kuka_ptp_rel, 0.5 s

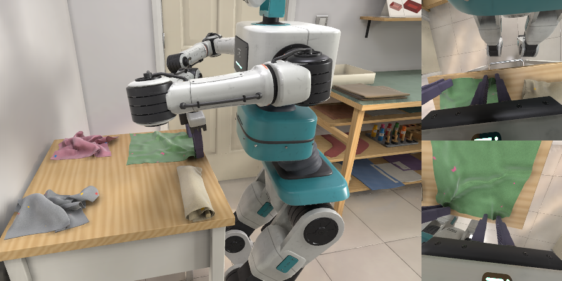R joints 74 70 -86 133 -89 82 55, 281 -226 819, -16 16 -97, 12 -98 -18, 25. L joints 85 9 -97 116 84 -73 -64, 257 -69 818, -11 -19 -98, -16 97 -17, 21. Torso joints 305. Base. Camera 292 841 1270, -7 -91 -41, -100 8 0

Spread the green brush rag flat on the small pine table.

R: PTP_REL {A1 0.01, A2 1.17, A3 0.19, A4 -0.33, A5 0.28, A6 0.32, A7 -1.54}
R: GRIP(32.1)
L: PTP_REL {A1 0.14, A2 1.21, A3 0.00, A4 1.44, A5 -0.15, A6 -0.03, A7 0.26}
L: GRIP(25.6)
